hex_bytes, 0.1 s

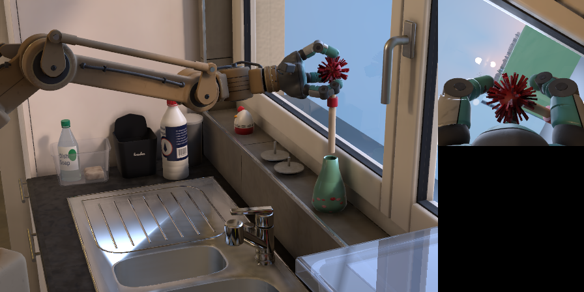R 242 407 1572, 98 -15 -11, 15 99 6, 57, tips 0 -38 119, 35 20 119, -33 19 119. Camera 907, -1 35 94, 100 3 0

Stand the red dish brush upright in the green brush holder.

8008417FB800800800AEA800800800800800800800800800
